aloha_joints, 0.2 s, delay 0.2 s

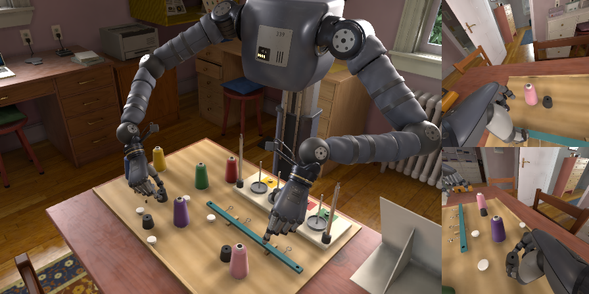R joints 52 40 -81 73 117 -34 -22, 537 -117 61, -31 46 -83, 82 57 0, 14, tips 15 25 124, 16 65 125, 6 43 68, -10 40 60, -21 39 54. L joints 7 51 -27 117 21 -61 74, 497 265 125, 14 -31 -94, -92 -40 0, 48, tips 15 -3 124, 15 -90 125, 6 -44 74, -10 -40 66, -21 -39 59. Torso joints 765. Base. Camera 1048 582 746, -65 -56 -52, -65 76 -1
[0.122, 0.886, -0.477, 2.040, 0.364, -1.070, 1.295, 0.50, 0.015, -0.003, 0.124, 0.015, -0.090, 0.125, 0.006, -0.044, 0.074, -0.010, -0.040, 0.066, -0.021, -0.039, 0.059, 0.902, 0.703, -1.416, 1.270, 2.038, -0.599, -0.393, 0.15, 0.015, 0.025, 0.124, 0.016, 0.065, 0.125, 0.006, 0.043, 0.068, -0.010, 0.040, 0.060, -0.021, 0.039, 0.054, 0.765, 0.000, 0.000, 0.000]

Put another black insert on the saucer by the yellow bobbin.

[0.122, 0.887, -0.476, 2.040, 0.364, -1.071, 1.295, 0.51, 0.015, -0.003, 0.124, 0.015, -0.091, 0.125, 0.006, -0.044, 0.074, -0.010, -0.040, 0.066, -0.021, -0.039, 0.060, 1.005, 0.657, -1.462, 1.328, 2.045, -0.756, -0.425, 0.00, 0.016, 0.039, 0.121, 0.017, 0.051, 0.121, 0.006, 0.043, 0.064, -0.010, 0.041, 0.058, -0.021, 0.040, 0.052, 0.764, 0.000, 0.000, 0.000]
